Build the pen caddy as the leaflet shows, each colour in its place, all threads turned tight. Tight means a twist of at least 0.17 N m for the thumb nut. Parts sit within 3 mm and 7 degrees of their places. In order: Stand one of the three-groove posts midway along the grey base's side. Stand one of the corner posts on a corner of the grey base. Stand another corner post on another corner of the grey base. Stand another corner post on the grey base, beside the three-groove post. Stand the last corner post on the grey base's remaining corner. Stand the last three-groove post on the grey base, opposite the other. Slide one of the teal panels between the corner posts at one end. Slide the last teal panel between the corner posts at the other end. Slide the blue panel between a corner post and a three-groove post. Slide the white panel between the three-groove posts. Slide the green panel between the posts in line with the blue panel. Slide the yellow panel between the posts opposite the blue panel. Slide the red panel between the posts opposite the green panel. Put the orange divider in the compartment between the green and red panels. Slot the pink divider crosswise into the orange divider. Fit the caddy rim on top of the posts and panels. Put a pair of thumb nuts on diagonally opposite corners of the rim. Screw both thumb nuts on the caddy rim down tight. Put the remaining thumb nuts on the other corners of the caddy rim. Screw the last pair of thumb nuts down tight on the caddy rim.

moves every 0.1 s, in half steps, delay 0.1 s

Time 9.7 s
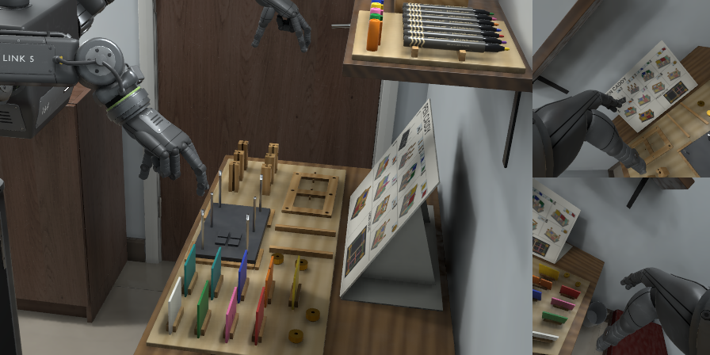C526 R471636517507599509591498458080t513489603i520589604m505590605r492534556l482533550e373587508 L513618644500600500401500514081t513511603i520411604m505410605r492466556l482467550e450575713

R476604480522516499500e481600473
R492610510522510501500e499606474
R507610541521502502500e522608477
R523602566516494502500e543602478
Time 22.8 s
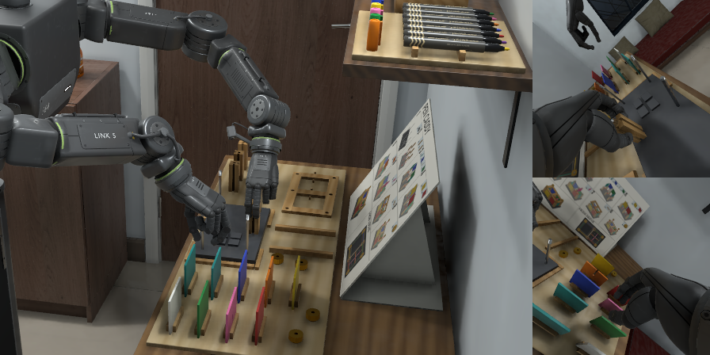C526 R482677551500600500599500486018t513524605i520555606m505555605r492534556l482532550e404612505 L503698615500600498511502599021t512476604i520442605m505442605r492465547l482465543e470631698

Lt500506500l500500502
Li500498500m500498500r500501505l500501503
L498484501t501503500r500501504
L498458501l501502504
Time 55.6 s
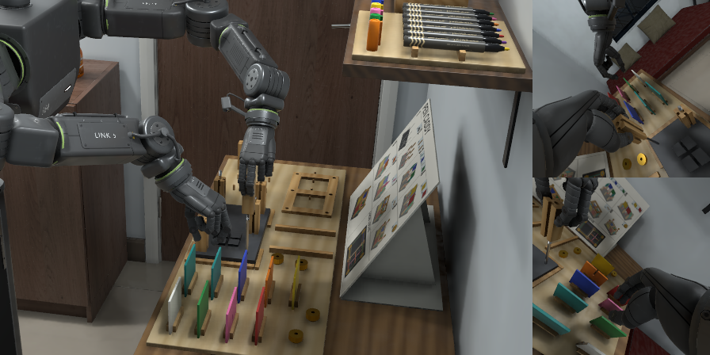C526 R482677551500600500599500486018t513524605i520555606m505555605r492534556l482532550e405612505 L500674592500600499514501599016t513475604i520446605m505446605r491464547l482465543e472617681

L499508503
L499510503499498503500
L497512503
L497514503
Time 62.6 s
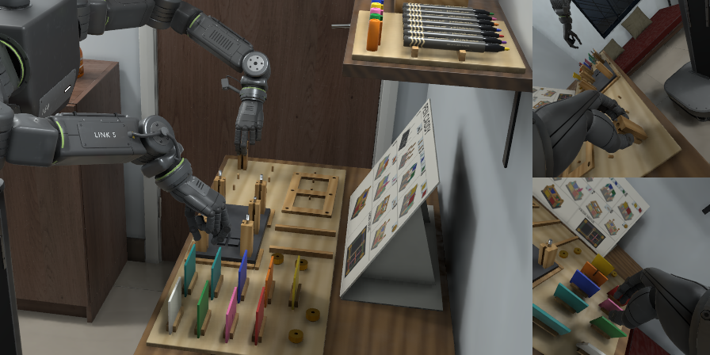C526 R482677551500600500599500486018t513524605i520555606m505555605r492534556l482532550e405612505 L495701699500600500514500599018t513477604i520446605m505446605r492466555l482467550e438627746

L500418500t502480493i499510497m500512495r500500498l501500498
L497382499r500500498
L495364485i499510497r500500498l500500498
L490366458m499511496r500500498l500500498
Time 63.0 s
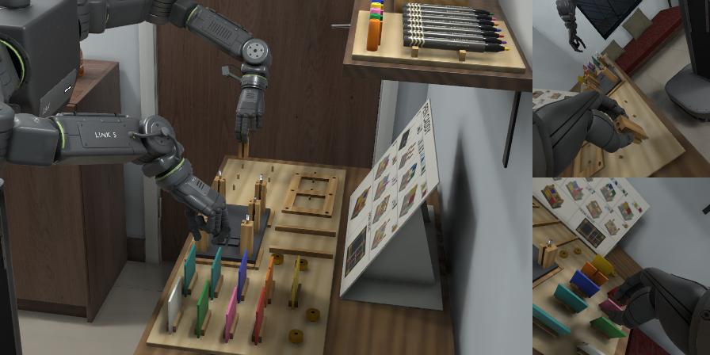C526 R482677551500600500599500486018t513524605i520555606m505555605r492534556l482532550e405612505 L495691699500600500514500599016t513476604i520447605m506447605r492466552l483467547e436624748

L484392422t501481493i498508497m499510496r500500498e512470497
L477432387t501483494r500500498l500499498e528478481
L473466363t501484495i499507498m499509496r500499498e547484468
L469488349t501485495e555492462
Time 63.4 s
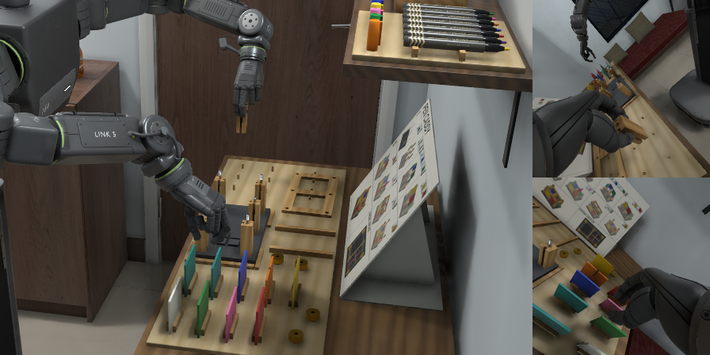C526 R482677551500600500599500486018t513524605i520555606m505555605r492534556l482532550e405612505 L493672689500600500514500599016t512476604i520447605m506447605r492466550l482467545e436619748

L469496345t501484495r500499499l500499499e565494451
L468498343r500499499e573494438
L468498343e577492428
L468500341e576488421
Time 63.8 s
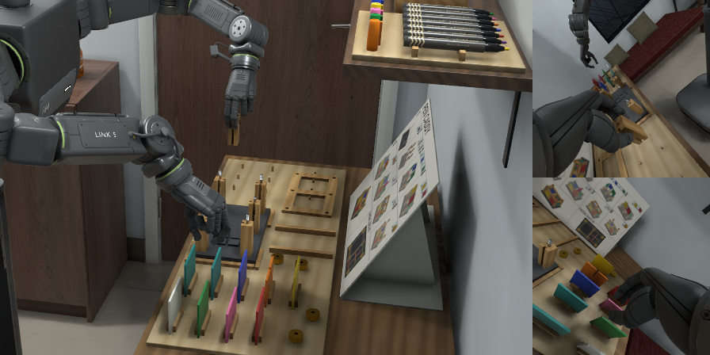C526 R482677551500600500599500486018t513524605i520555606m505555605r492534556l482532550e405612505 L489671664500600501514499599016t512476604i520447605m506447605r492465548l482466544e446617741

L468500341e580488405
L468500341t501485496i499506498m499508497r499499499l500499499e577488395
L469500349e569490394
L471502364496500500500e558488395
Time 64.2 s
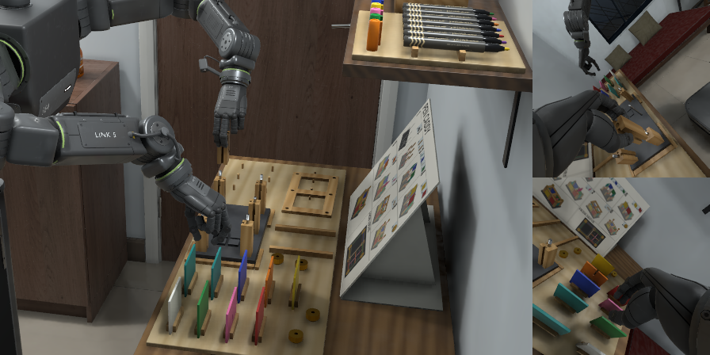C526 R482677551500600500599500486018t513524605i520555606m505555605r492534556l482532550e405612505 L485671641500600501514499599016t512476604i520447605m506447605r492465548l482466543e458615726

L475512393e543498415
L485526432t501486496e528508437
L491530467
L495524489
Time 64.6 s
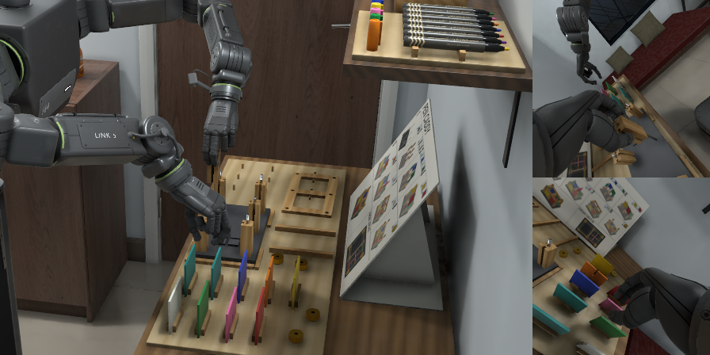C526 R482677551500600500599500486018t513524605i520555606m505555605r492534556l482532550e405612505 L481672619499600500514500599017t512476604i520447605m505447605r491464547l481465543e466614712

Li499505499
hold
hold
Lt501487496
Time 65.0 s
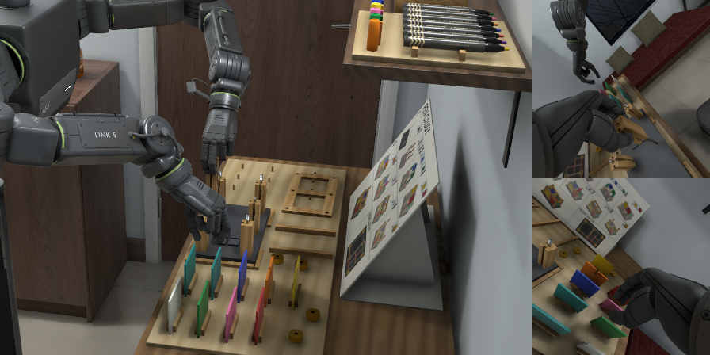C526 R482677551500600500599500486018t513524605i520555606m505555605r492534556l482532550e405612505 L481675618500600499514501599017t512476604i520446605m505447605r491464547l481465543e467615710

Lm500507497
Lt501488496
hold
L498498505
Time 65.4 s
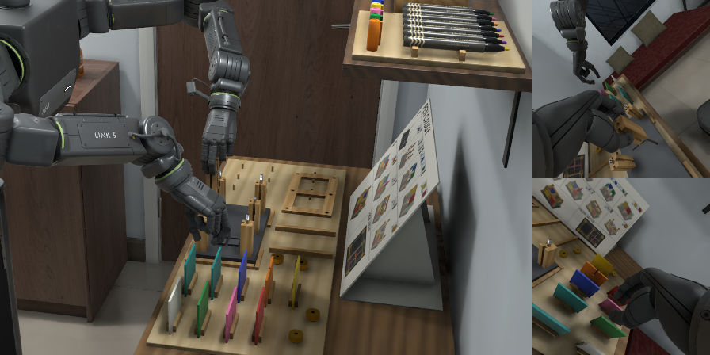C526 R482677551500600500599500486018t513524605i520555606m505555605r492534556l482532550e405612505 L481676617500600499514501599017t512476604i520447605m506447605r491464547l481465543e467615710

Lt501485496i499506498m499508497
Li499507498m499509497
hold
Lt501484495
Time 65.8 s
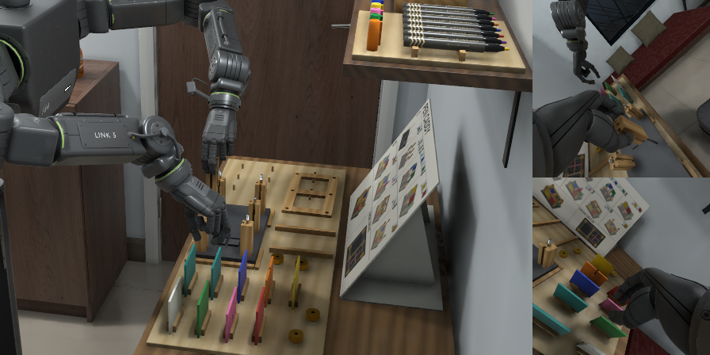C526 R482677551500600500599500486018t513524605i520555606m505555605r492534556l482532550e405612505 L481675618500600499514501599017t512476604i520447605m505447606r491464547l481465543e467615711

hold
L498500501t501486496i500506498m499508497
L497502499499502498500
L497506497498502496500t501487496i499505498
L497508499m500507497
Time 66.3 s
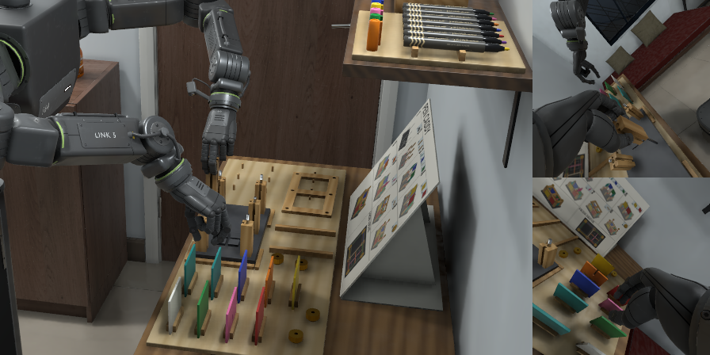C526 R482677551500600500599500486018t513524605i520555606m505555605r492534556l482532550e405612505 L481676618500600499514501599017t512476604i520447605m505447606r491464547l481465543e467615711

L497512499
L498514501t501486496m500508497
L496514502t501484495i500507498m500509496
hold
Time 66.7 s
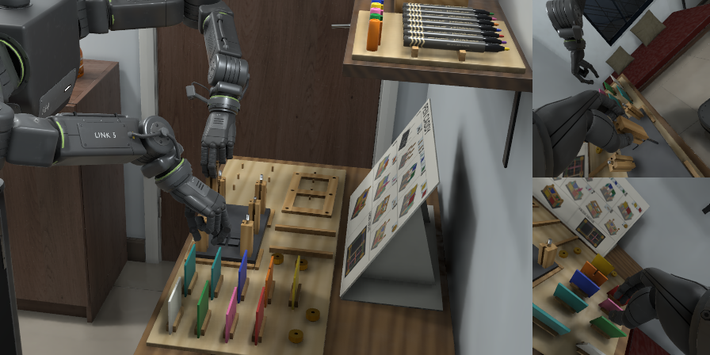C526 R482677551500600500599500486018t513524605i520555606m505555605r492534556l482532550e405612505 L481678617501600498515501599017t512476604i519447605m505447606r491464547l481465543e467616710

Li499507498
hold
hold
L499522503
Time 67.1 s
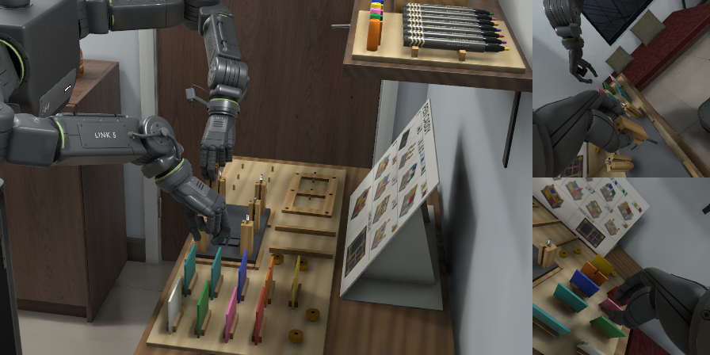C526 R482677551500600500599500486018t513524605i520555606m505555605r492534556l482532550e405612505 L480679617501600498515501599017t512476604i520447605m505447606r491464547l481465543e467617710

L499548503
L499570503
L496580502
L497578503499500498500e502542486
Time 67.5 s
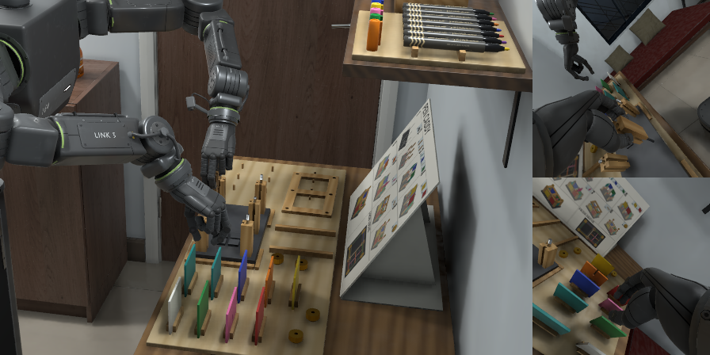C526 R482677551500600500599500486018t513524605i520555606m505555605r492534556l482532550e405612505 L481685617501600498515501599017t512476604i520447605m505447605r491464547l481465543e467620710

L496568502t500488497i500505499m499507497e501534488
L499546503t500496499i500502500m500502499e500524491
L498526501t500501500i500499500m500499500e501514493
L498510501t500501500
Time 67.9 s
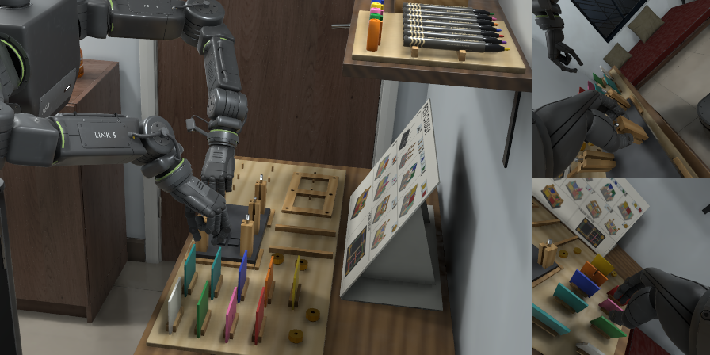C526 R482677551500600500599500486018t513524605i520555606m505555605r492534556l482532550e405612505 L481697617501600498515502599017t512477604i520447605m505447606r491464547l481465543e468626708

Lt500501500i500498500m500498500
Lt500502500i500497500m500498500
Lt500505500i500494500m500493500r500501501l500501501
Lt501505500l501502502
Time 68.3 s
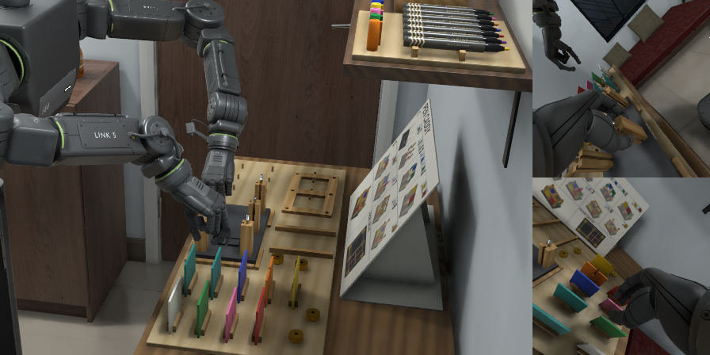C526 R482677551500600500599500486018t513524605i520555606m505555605r492534556l482532550e405612505 L481698617502600498515502599022t512479604i520444605m505444606r491464547l481465543e468627707

Lt501503500r500502505l501502504
Li500498500r500501503
R494500507 L497484503r500501506l500499503
R490504518 L497456503l500500503
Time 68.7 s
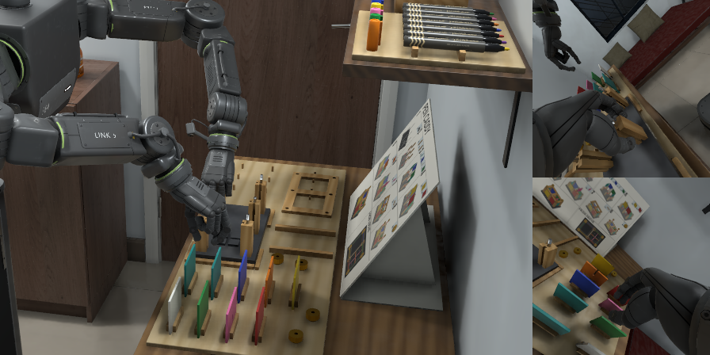C526 R482677551500600500599500486018t513524605i520555606m505555605r492534556l482532550e405612505 L481698617502600498515502599032t513483604i520439605m505438606r491466551l482467546e468627707

R485506529 L500424511500496500500r500500504l500501503
R483508534 L508396523500492500500e492444535
R480510538 L520402554500482500500e478444554
R479514540 L535430592501468502500e462460581
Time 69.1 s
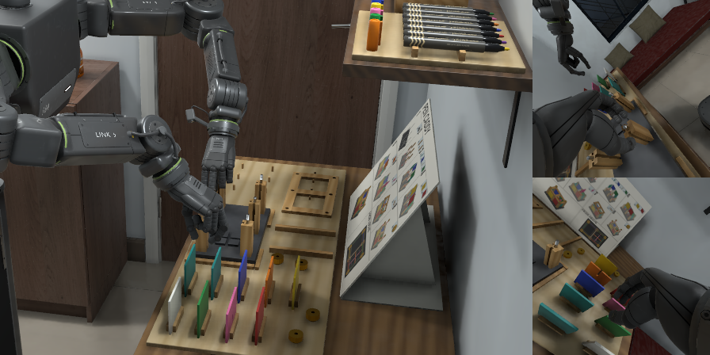C526 R481678554500600500599500486018t513524605i520555606m505555605r492534556l482532550e406612505 L481688619502600498513502599032t513483604i520439605m505438606r491466555l482467549e467622710

R475520546 L546462622501456502500e447474596
R475522551 L554482638501450502500e435486604
R474526549 L557490645501450502500e430490598
R476526544 L559490645501450502500
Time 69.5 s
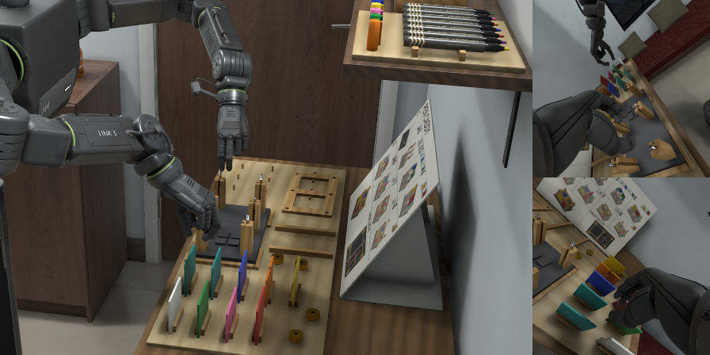C526 R477681561500600500599500486018t513524605i520555606m505555605r492534556l482532550e410613507 L488679635502600499492501600032t513483604i520439605m505438606r491466555l482468550e459616725

R480528533 L556490644501450502500
R487528524 L555492642501448502500
R491528515 L550492629503454501500
R493528510 L542494606503462501500
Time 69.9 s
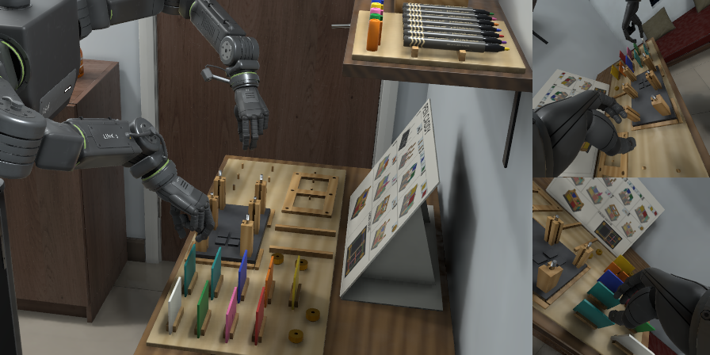C526 R474686567500600500599500486018t513524605i520555606m505555605r492534556l482532550e414616508 L498678659501600499464501593032t513483604i520439605m505438606r491466555l482468550e447616739

R494524507 L529496573503474501500e472494521
R496516502 L516498539e487496510
Le498494501
L500498504
